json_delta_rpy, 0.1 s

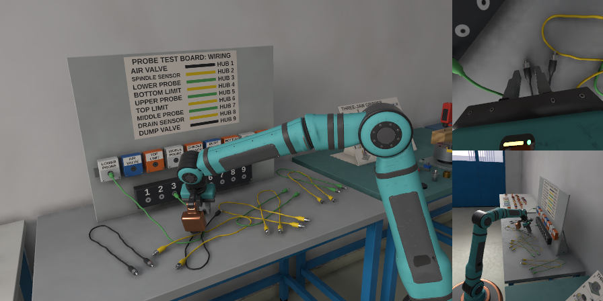R 772 172 25, 23 -39 -89, -86 -51 0, 30. Base. Camera 12 948 582, 61 -74 -30, -78 -62 -5

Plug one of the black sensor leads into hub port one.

{"arm": {"position": {"x": 0.0, "y": -0.1, "z": -1.2}}}
